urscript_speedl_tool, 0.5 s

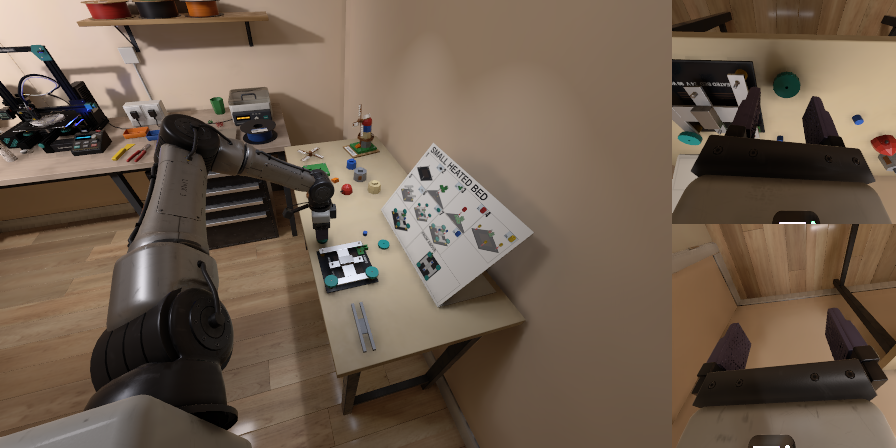R 218 524 -141, 0 100 0, -30 0 95, 94. L -47 599 582, 0 100 0, -9 0 100, 54. Base. Head 73 45. Camera 1461, 0 70 71, 100 0 0

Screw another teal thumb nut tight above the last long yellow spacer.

speedl(in_tool([0.000, 0.000, 0.000, 0.00, 0.00, 0.00]), a=5) # right
rq_move(0) # right
speedl(in_tool([0.001, 0.011, 0.038, 0.00, 0.00, -0.27]), a=5) # left
rq_move(107) # left
set_base([0.000, 0.000, 0.000])
set_head([0.00, 0.00])
